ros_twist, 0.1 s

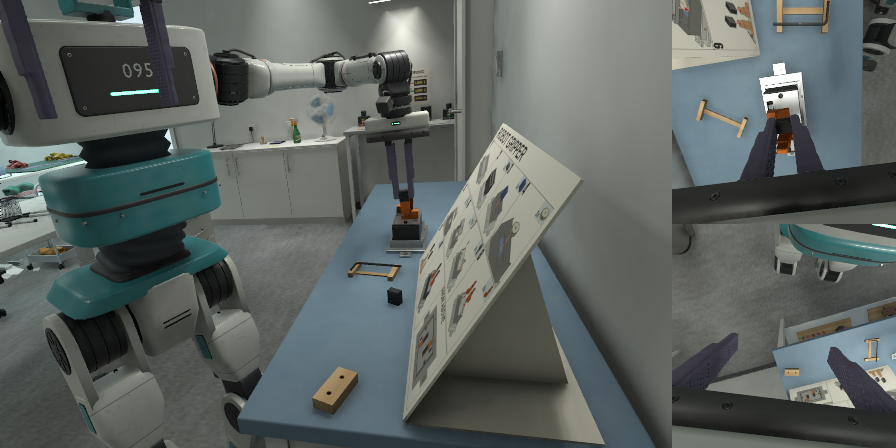R 300 -114 363, 0 0 -100, 0 100 0, 128. L 372 416 120, 4 2 -100, -91 -42 -5, 20. Base. Camera 811 -336 351, -62 72 -32, 78 62 -10

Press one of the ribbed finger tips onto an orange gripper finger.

right_twist: {linear: {x: 0.000, y: 0.000, z: 0.000}, angular: {x: 0.00, y: 0.00, z: 0.00}}
right_gripper: {position: 0.128}
left_twist: {linear: {x: -0.001, y: 0.000, z: 0.000}, angular: {x: 0.03, y: -0.08, z: 0.00}}
left_gripper: {position: 0.033}
cmd_vel: {linear: {x: 0.000, y: 0.000}, angular: {z: 0.00}}
